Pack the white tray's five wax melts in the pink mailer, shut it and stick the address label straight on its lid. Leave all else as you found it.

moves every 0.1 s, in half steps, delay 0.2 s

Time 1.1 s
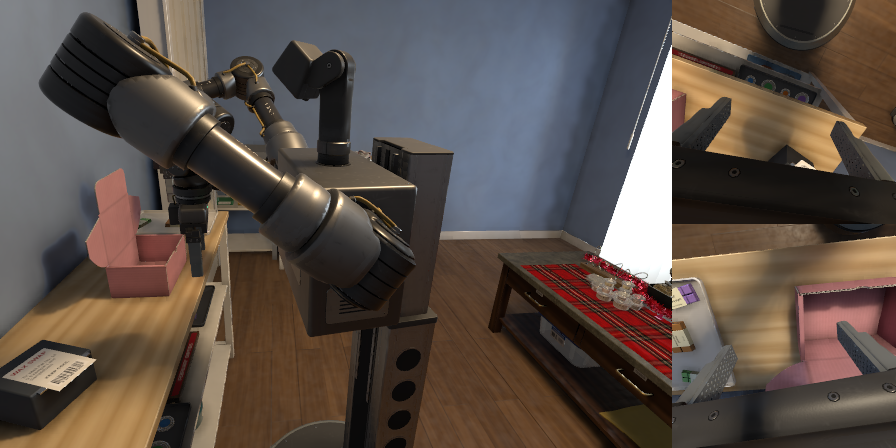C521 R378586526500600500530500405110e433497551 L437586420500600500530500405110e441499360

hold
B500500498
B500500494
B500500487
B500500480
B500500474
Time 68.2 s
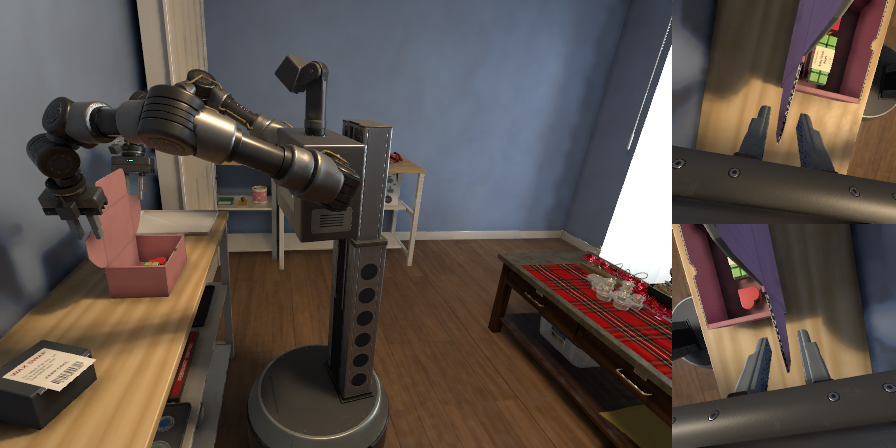C521 R349590522506594467401500483030e379508599 L361590451495594534599500517030e430517421

hold
hold
R500500500500500500470 L500500500500500500470
hold
hold
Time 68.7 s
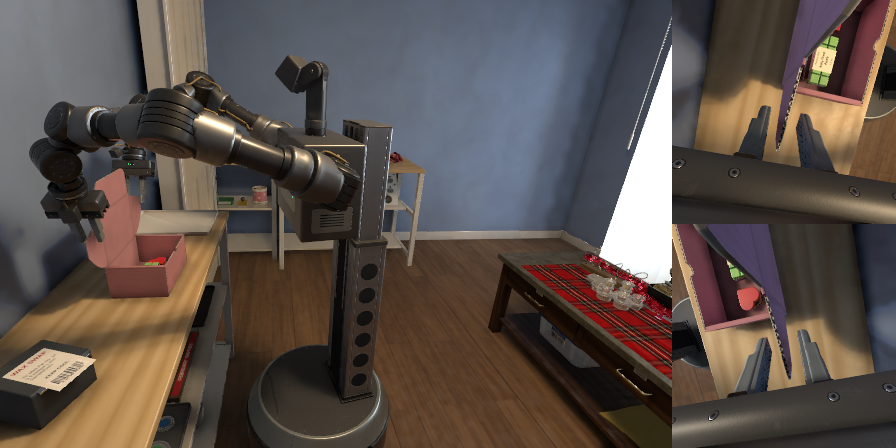C521 R349592522505594467401500484030e379509598 L361592452494594534599500517030e430518421

hold
hold
hold
R502498501500502500500 L502500501500498500500
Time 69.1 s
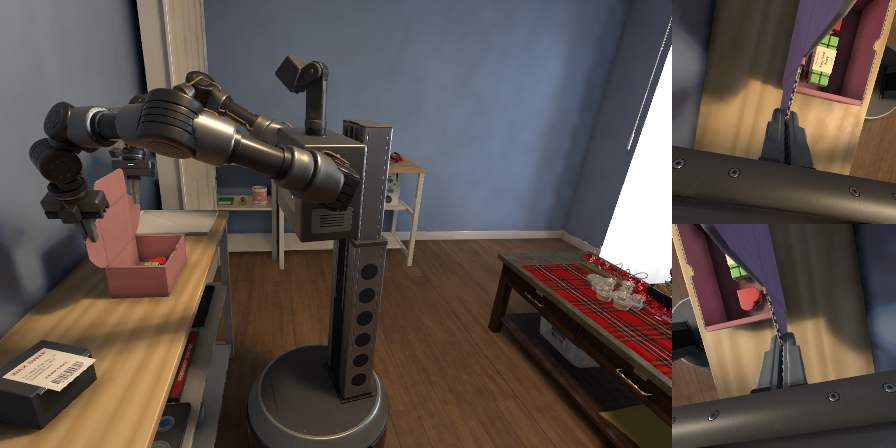C521 R349592522506594467401500483002e379509598 L361592452494594534599500517002e429518421

R506498502500512500500 L506500502500488500500
R510498501499524502500 L510500501499476502500
R516498501499538502500 L517500506499462502500
R522498499499550502500 L521500507501452503500
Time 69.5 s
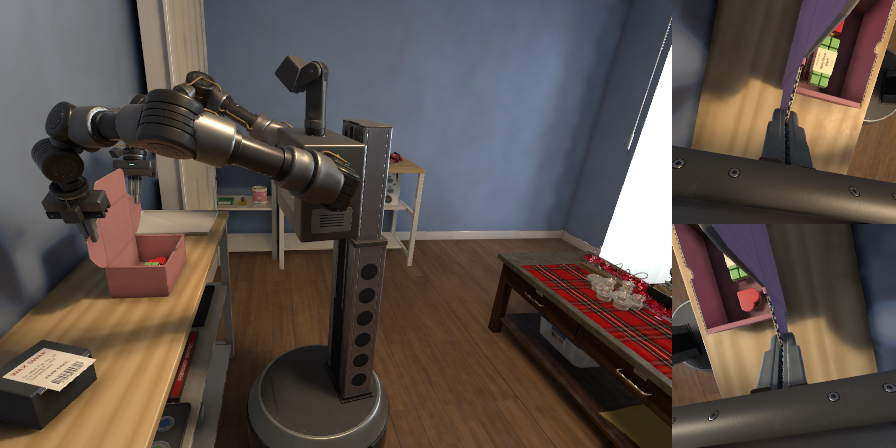C521 R350592522504594467401500489002e379509599 L361592452492594533598500522002e430518420

R524500497497554501500e508490509 L522500509501446503500
R525500496497556501500 L522500511501444503500
R523500493497556501500 L519502513502444501500e521502475
R522500490497556501500 L518502514502444501500
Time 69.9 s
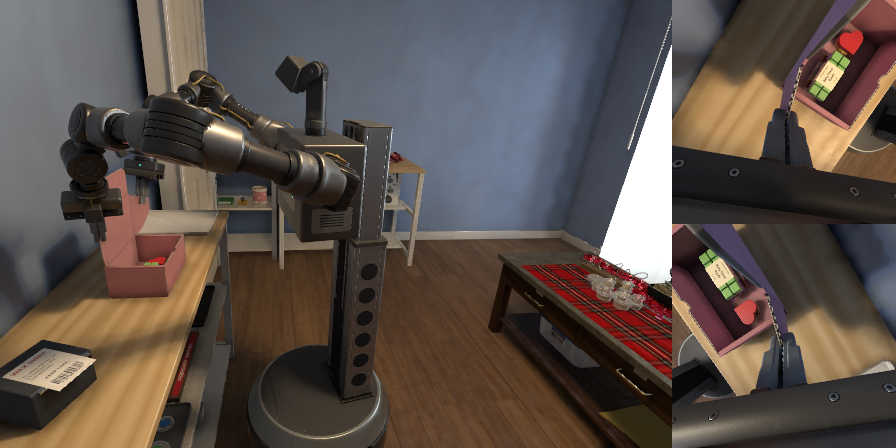C521 R355592522488594467404498529002e380507602 L366592454478594527581502558002e438521408

R520500490497554501500 L516500516502444501500
R519500487497554501500 L515502518502444501500
R518500485497556501500 L513502519502444501500
R518500485497556501500 L513502519502444501500
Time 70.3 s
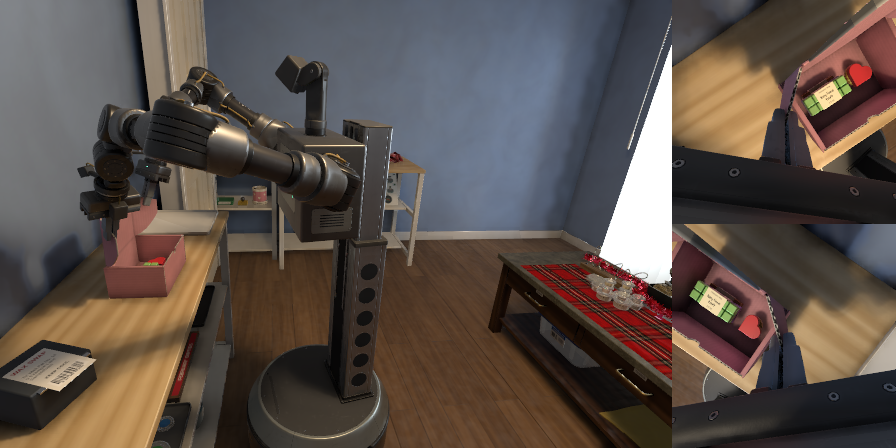C521 R358592520476593472420497560002e381505598 L369592457468593519556502583002e439521406

R516500484497556501500e513480435 L510502520501446503500
R514502484497556501500e517480430 L508502521503444503500
R514502484496556505500 L508502521503444505500e477478543
R516504482495554509500 L508504521503446509500e481466551
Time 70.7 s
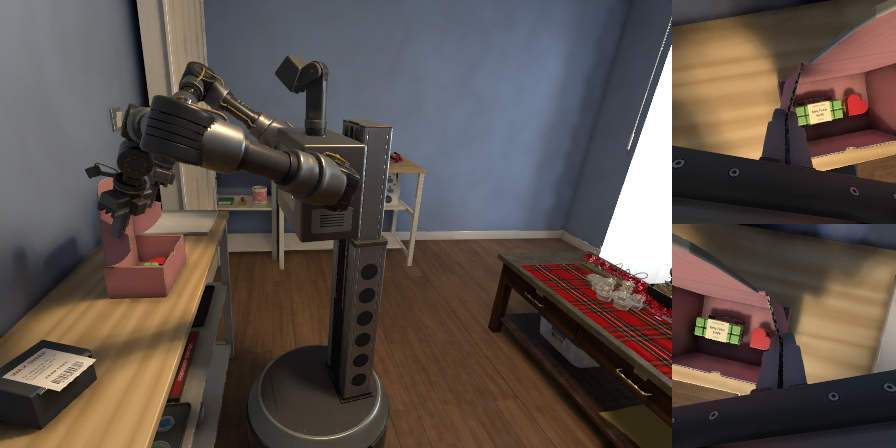C521 R362593516464592484454498589002e383501582 L371592462461592504514501599002e435519412

R520508485491548516500 L513510519502452520500e485470546
R525514489489540526500 L520514517501458528500e486472548
R530522497490524537500 L526522511498476539500e487478544
R533528502492508544500e555502379 L532528506494492544500e483480551
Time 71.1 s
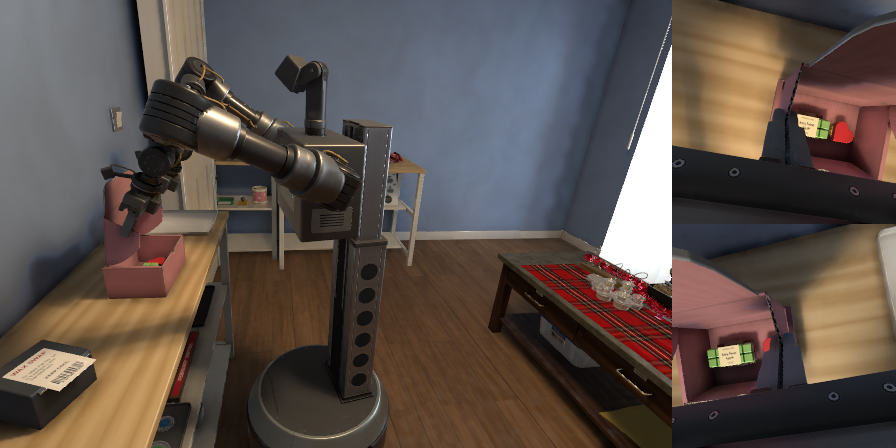C521 R366595513449586493487501599002e388499565 L374594466450586491480499598002e432513422

R528528505493500540500e568502377 L529528501491500539500e478484560
R520520504495500528500e561508398 L521520501493500527500e475492561
R511512506498500514500 L510510501498500514500e485496539
L502504501499498502500e494498517
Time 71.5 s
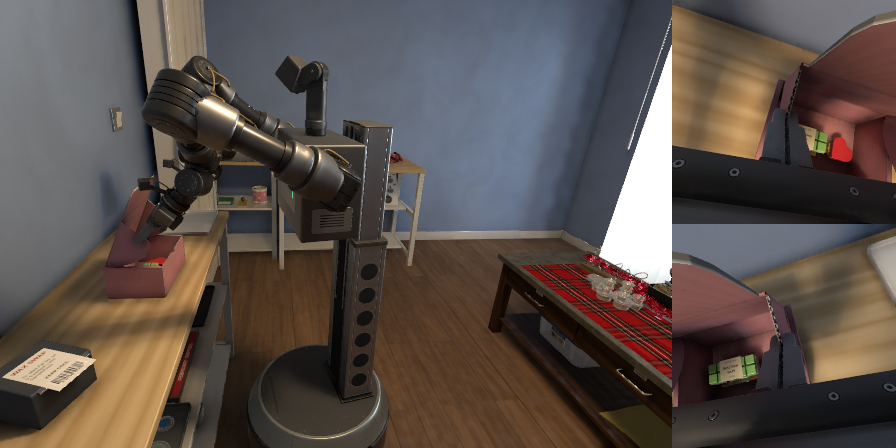C521 R371599513429570490489503599002e397499547 L379599467429569486478497597002e429510430

R499502502 Le499500504
hold
L501500498500498500528
hold
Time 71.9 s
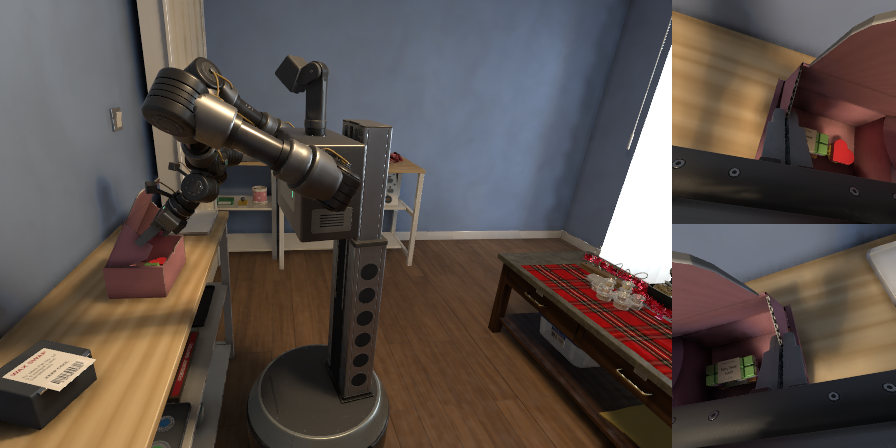C521 R372600514427568490489503599002e401500540 L379600467427567486478496597002e427510434

L500500500
hold
hold
hold
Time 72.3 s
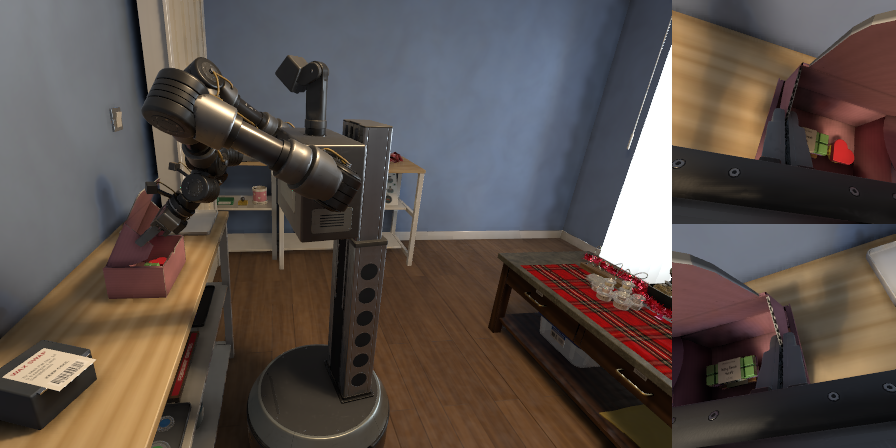C521 R372600513427567490489503599002e402500540 L379600467427567486478496597002e427510434

hold
hold
hold
hold
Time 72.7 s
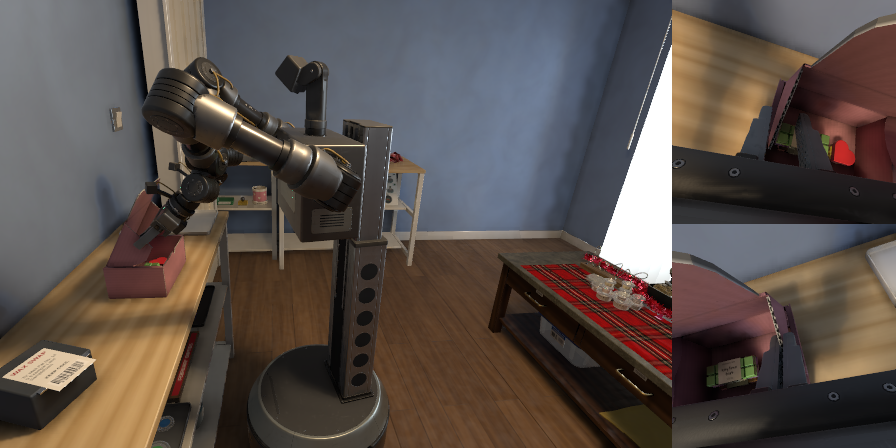C521 R372600514427567490489503599002e402500540 L379600467427567486477496597030e427510435

L502498501501500496500
L511488499501502485500
L519476500504504474500
L526470498516506470500
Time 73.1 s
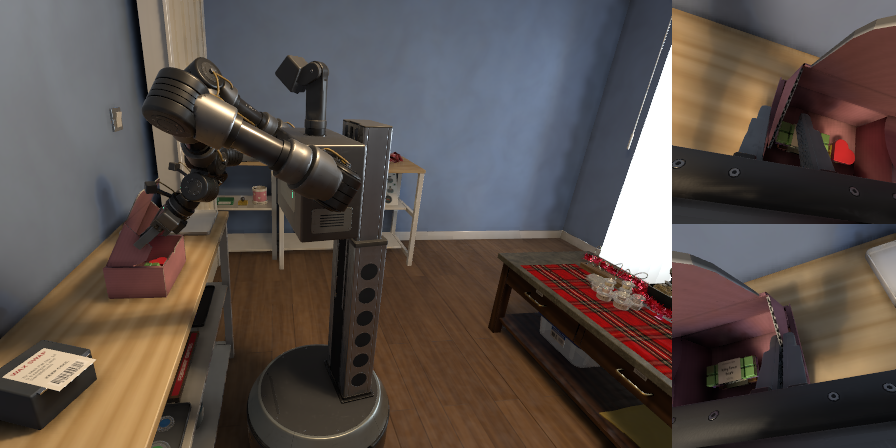C521 R372600514427567490489503599002e402500540 L380599467430570486478497597030e429509433

L525468496530504472500
L519474494545498483500
L511480493558492496500
L508486490564488498500e582570373
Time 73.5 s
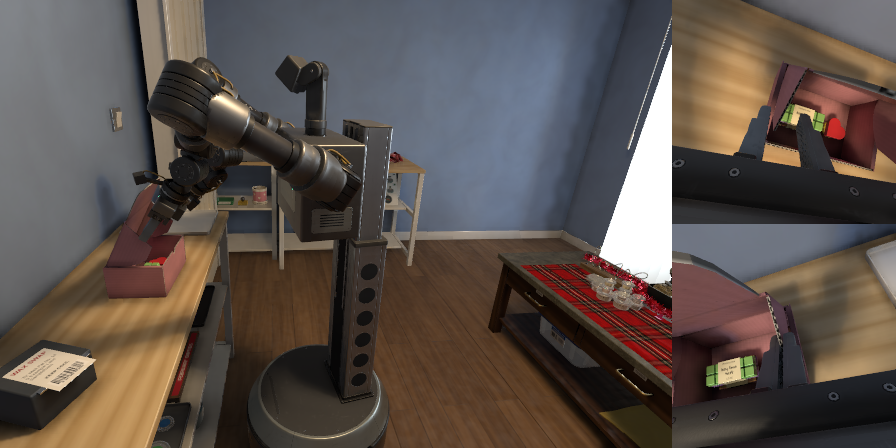C521 R372600514427567491489502599002e402500540 L385593467443582502478482596030e441508413

L506486489565488496500e585576389
L505482491566490492500e585580404
L505482491564490490500e579580421
L503480491565492488500e571576437
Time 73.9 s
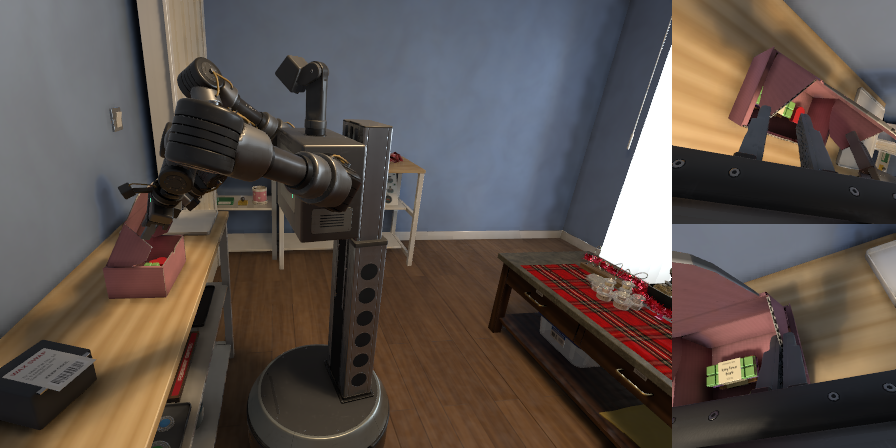C521 R372600514427567491490503599002e402500540 L386590465444577530470447580030e454519395

L501482492564494483500
L497478495562496478500
L497478497561498476500
L496474499559500473500
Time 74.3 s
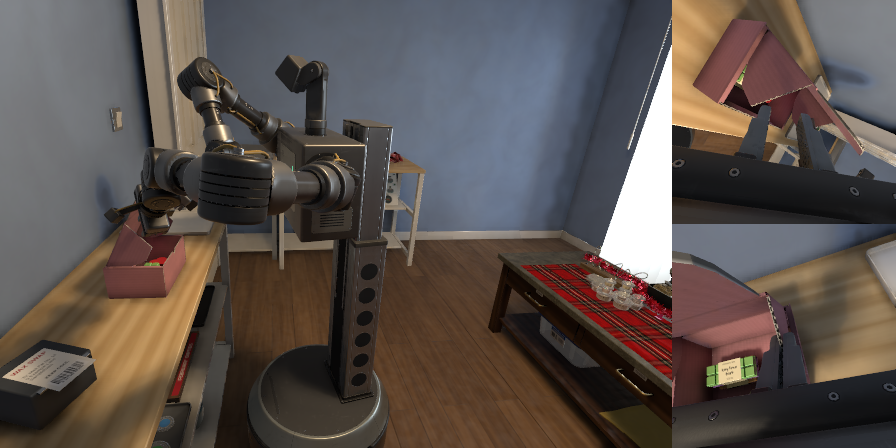C521 R372600514427567491489503599002e401500540 L387586463449562559460422547030e468534381

L494474498558502471500
L491472501559506469500
L491474503555508468500
L491474503552512464500
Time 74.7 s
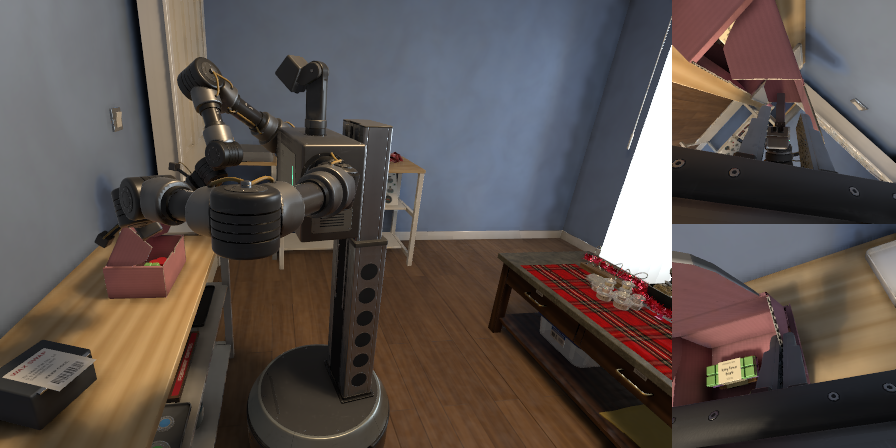C521 R372600514427567491489503599002e402500540 L386581462460541582443419513030e472545378

L489472503552514463500
L491472503550516462500
L492476506544518464500
L491482522529514476500
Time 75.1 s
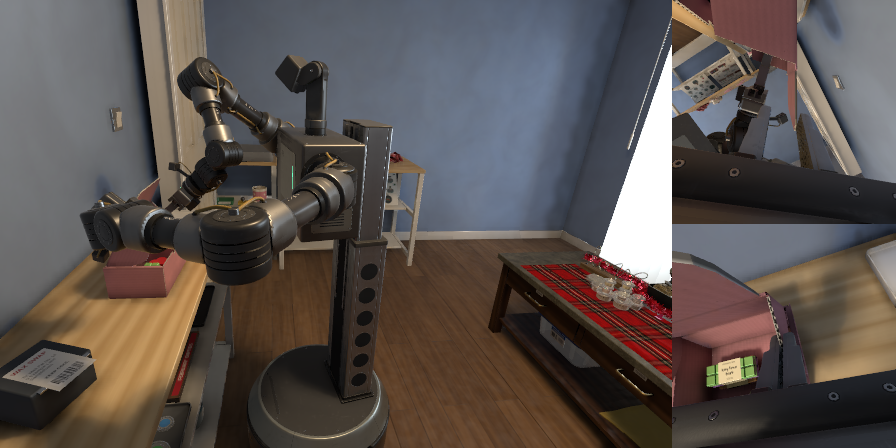C521 R372600514427567490489503599002e402500540 L383574463477512597421439489030e467559380

L487488538517508487500e469520517
L491492547
L493498548
L496500530
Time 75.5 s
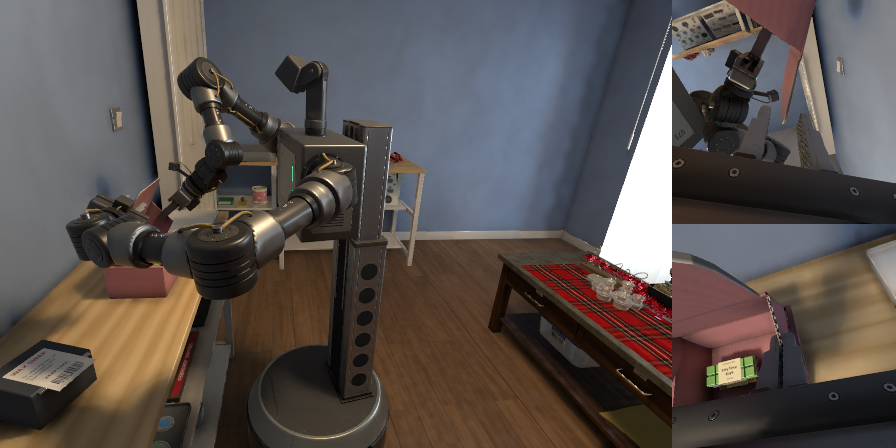C521 R372600514427567491489502599002e402500540 L381571469485500599414451487030e460564383

hold
hold
hold
R500500500497500501540 L500500500500500500470
R500500500497500501540
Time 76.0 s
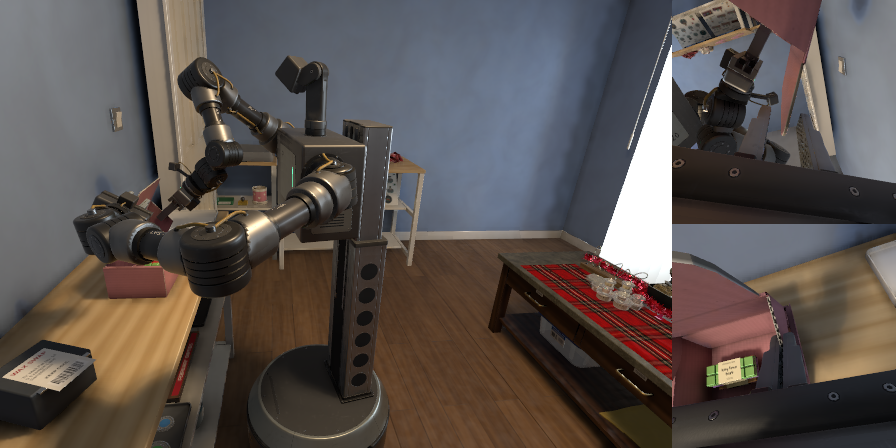C521 R372600514427567491489503599002e402500540 L381571473485500599414451487030e458565384

R500500500499500502540
R500500500500500500540
R500500500500500500540
R500500500498500499540
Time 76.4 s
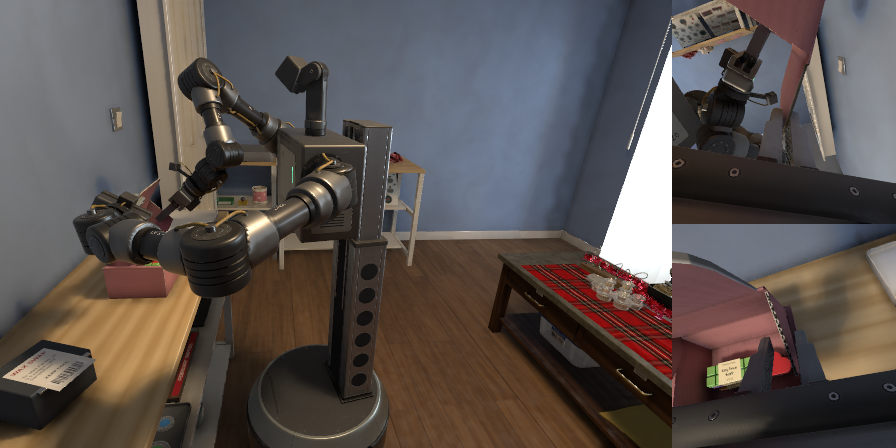C521 R372600514426567490489503599039e402501539 L380571473485500599414451487002e458565384

R500500500500500500527
hold
hold
hold
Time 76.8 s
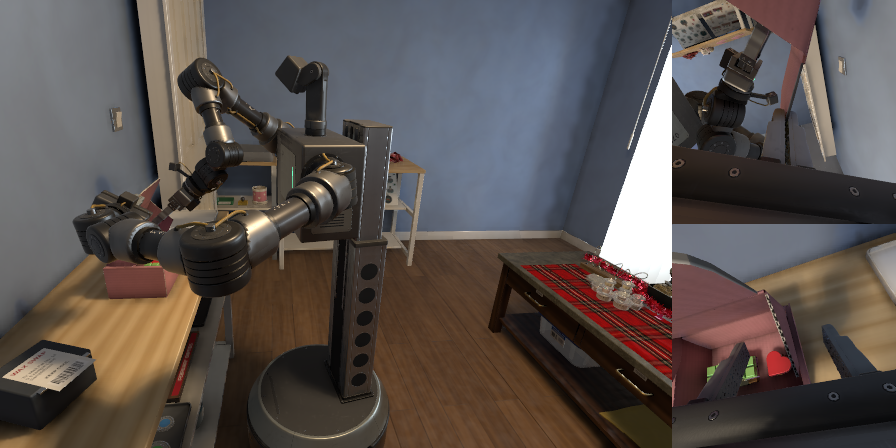C521 R372600514426567490490503599080e402501540 L381571473485500599414451487002e458565384

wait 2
R501498503
hold
R506494502501500492500
R515484501504500480500
R518474514506498468500
R519468538506494458500
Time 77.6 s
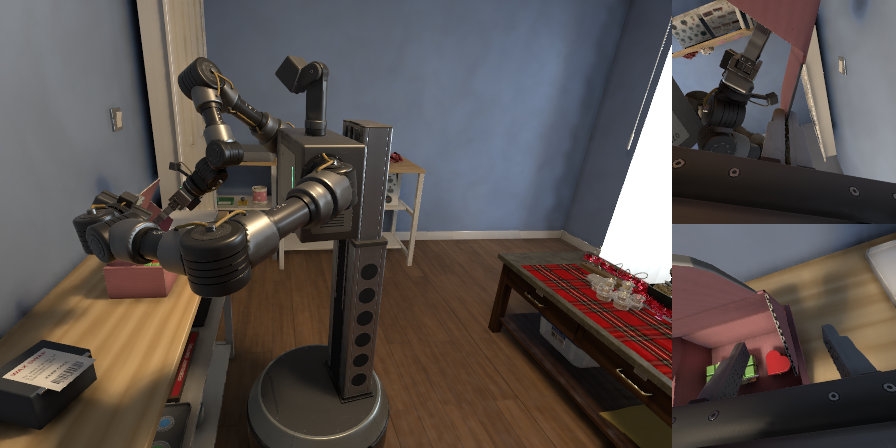C521 R373599514429570491490503599080e400498544 L381571473485500599414451487002e458565384

R508472566501494452500
R490480594498494455500 L499500502
R461494586495494456500e451524688
R427504548494494456500
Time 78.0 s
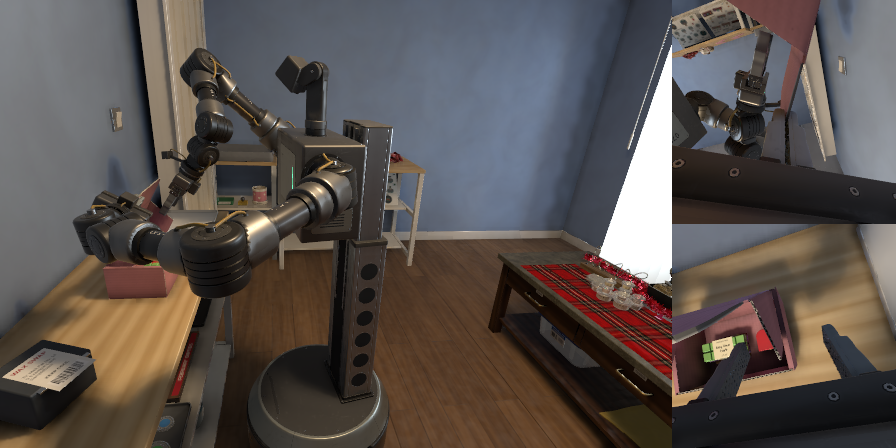C521 R376594521449586492487502599080e393493568 L381571473485500599414451487002e458565384

R401510505493494458500
R394514478496494461500
R401518455497494465500
R415526432496496467500
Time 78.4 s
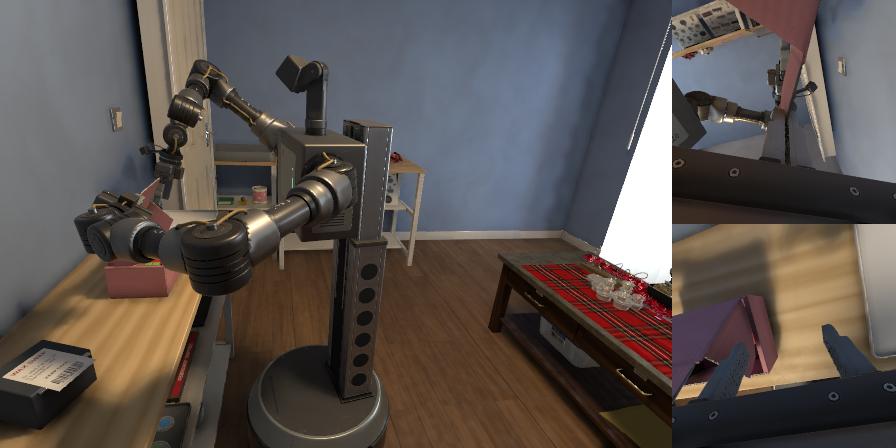C521 R362594532478597486485511598080e383501597 L381571473484500599414451487002e459564384

R440536413497496476500 L507506498501500504500
R473544396e489546387 L517514499500500513500
R498548390500500500500e500540392 L527522501498500518500
R513550384e506544392 L533528502497500522500
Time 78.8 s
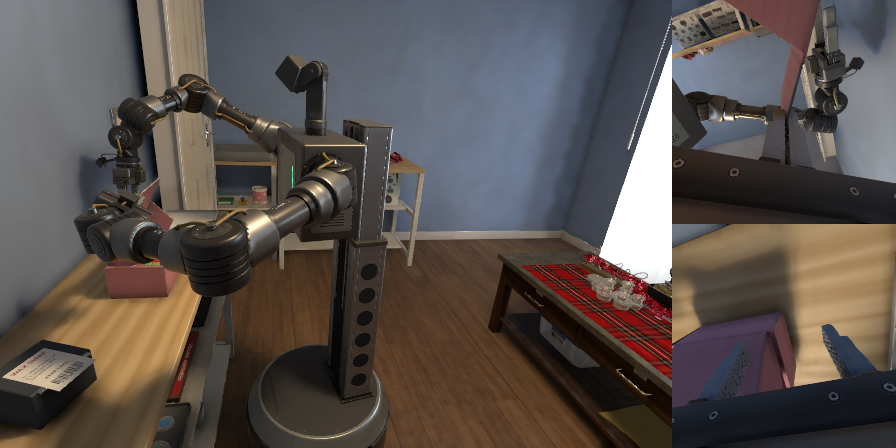C521 R344600517504599483485517597080e376515577 L381572473484500599415449487002e460565383

R516552387e512546399 L530530504497500522500
R518550394e518548401 L528528503498502520500
R517552417e518544422 L523526501498502520500
R518558451 L515522501496500524500
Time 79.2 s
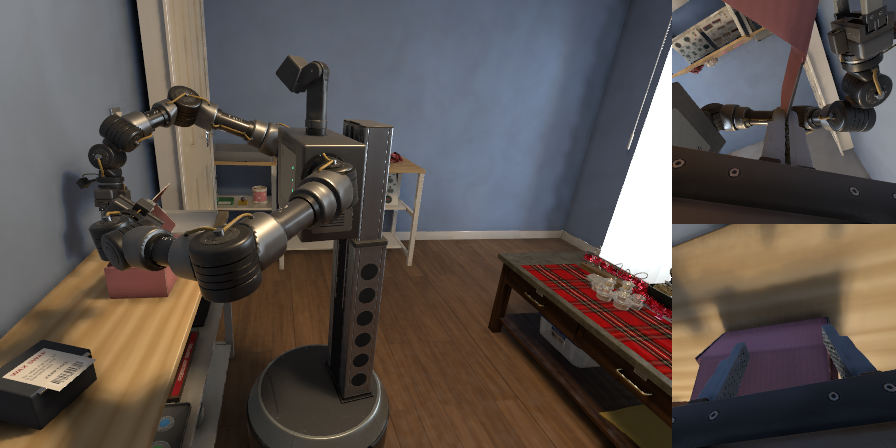C521 R346610494503599483485517597080e378525555 L388576474484500599425435488002e464566382

R517556480 L510520501496500532500
R515546494 L511522504493500542500
R510532501 L514526502492500550500
L512526502493500554500
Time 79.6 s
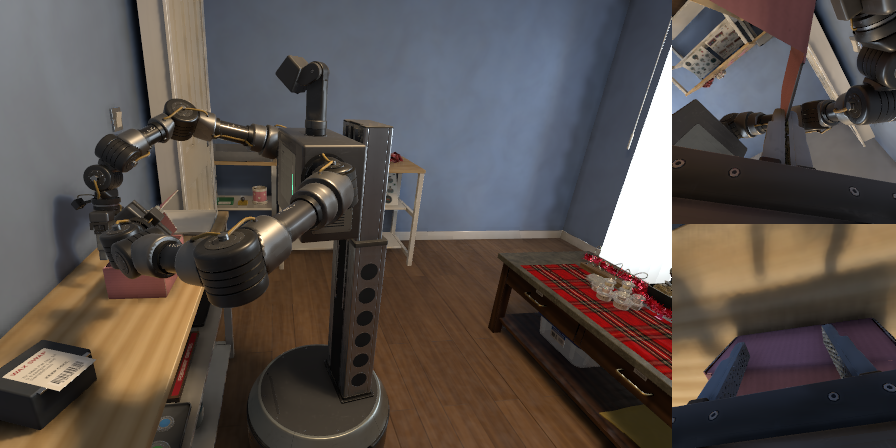C521 R350621485503599484485517597080e379532549 L392580474485500599439421491002e466566381

R502504501 L510526501492500556500
L508528501492500556500
R500500500 L506528502492500556500
L502528501493500554500
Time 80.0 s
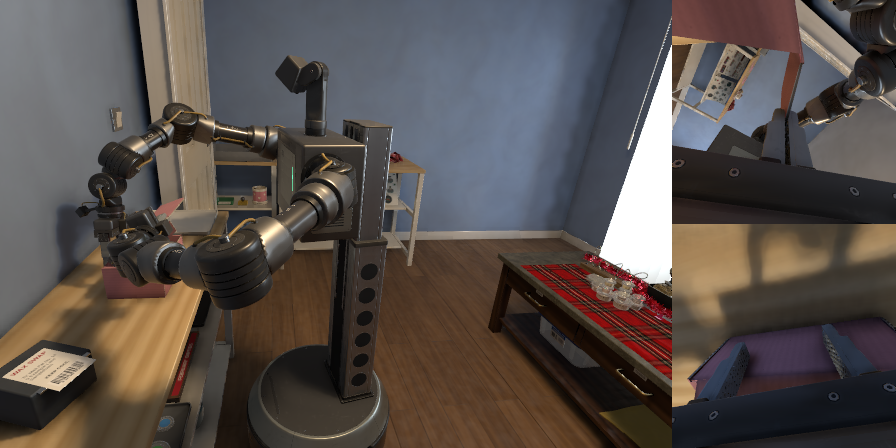C521 R350624485503599483485517597080e378533549 L394586475485500599473404496002e467568380

L500528500493500554500e492502504
L498530499493500554500e490502505
L494528500493500554500e487504506
L492528499493500554500e487506506
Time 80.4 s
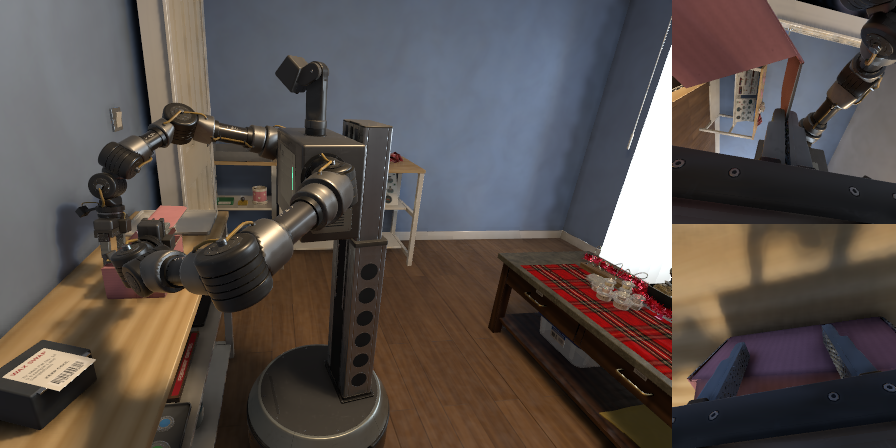C521 R350624485503599483485517597080e378533549 L395592475485500599512401502002e466568381

L488526498493500554500
L486524498493500553500
L488522498493500546500
L490516499494500536500
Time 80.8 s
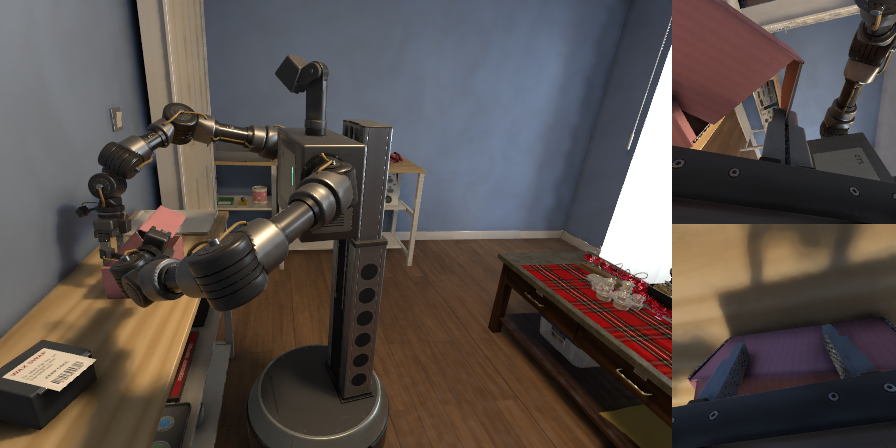C521 R350624485503599483485517597080e378533549 L393597475485500599549413507002e462570383

L492510499497498522500
L498504499499498510500
L500502500
L500500500
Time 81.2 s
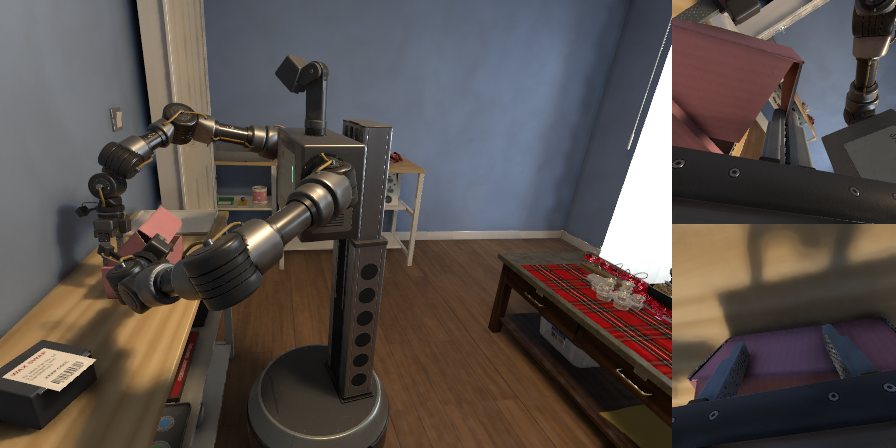C521 R350624485503599483485517597080e378533549 L391600474485500599567427511002e461570384

hold
L500500500500500500512
hold
hold
hold
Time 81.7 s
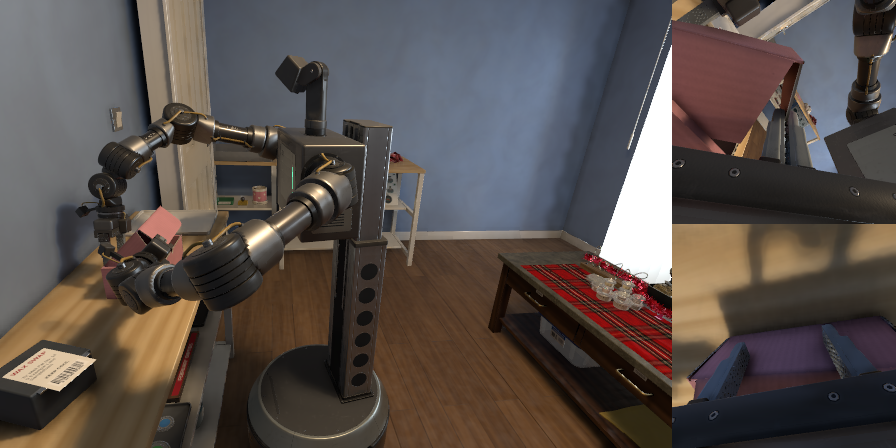C521 R350624485503599483485517597080e378533549 L391601474484500599567427511002e461570384

L500500500
hold
L503496499503500492500
L505488497503500478500
L508480496506500462500
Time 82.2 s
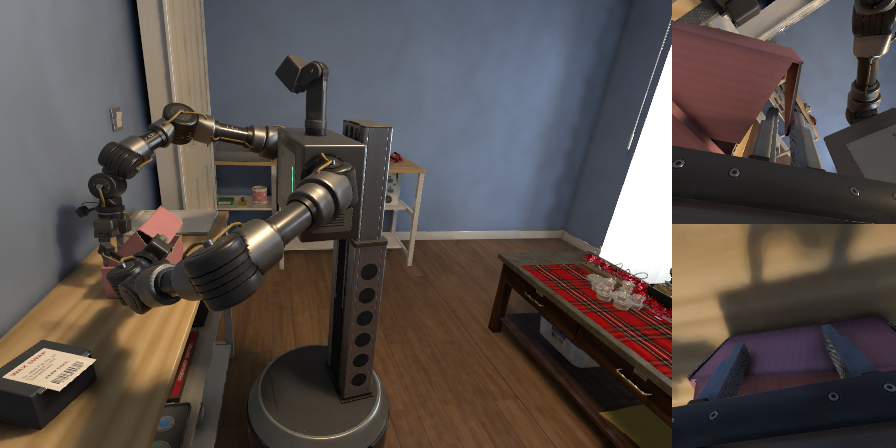C521 R350624485503599483485517597080e378533549 L391600474484500599567426511014e461570384

L508470494509500448500
L507464492510500438500
L503456484510500432500e519480487
L499454470509500434500
